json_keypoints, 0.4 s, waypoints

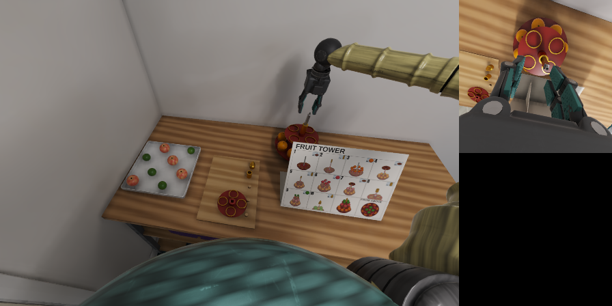R 734 -504 301, 1 -1 -100, -40 -92 1, 48. Base. Head -13 50. Camera 125 -19 818, 63 -14 -76, -22 -98 0
{"arm": {"points": [733.2, -502.6, 420.8, 747.5, -472.8, 300.6, 720.2, -534.7, 301.0]}, "base": [0.0, 0.0, 0.000], "head": [-0.220, 0.867]}

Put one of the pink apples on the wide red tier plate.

{"arm": {"points": [725.0, -392.5, 430.1, 746.6, -368.1, 309.3, 710.5, -428.7, 311.2]}}
